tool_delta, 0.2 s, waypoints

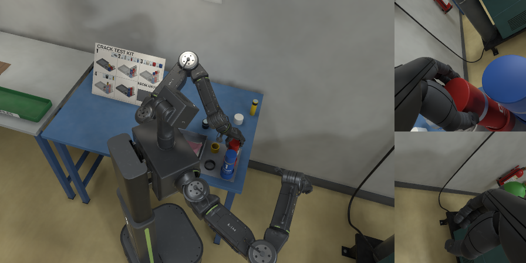R 482 1143 637, 0 100 0, 87 -1 50, 27, tips 13 20 104, 17 59 105, 3 59 105, -10 59 102, -23 61 92. L 244 1196 894, 1 100 0, -100 1 -8, 45, tips 14 -12 104, 18 -69 105, 3 -70 105, -11 -63 102, -23 -65 92. Base. Camera 1356, 5 78 63, 100 -6 0

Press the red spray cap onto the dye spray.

R500501500500500500501t500500500i500500500m500500500r500500500l500500500 L501499501499500500487t500501500i500499500m500499500r500499500l500499500 B500500500
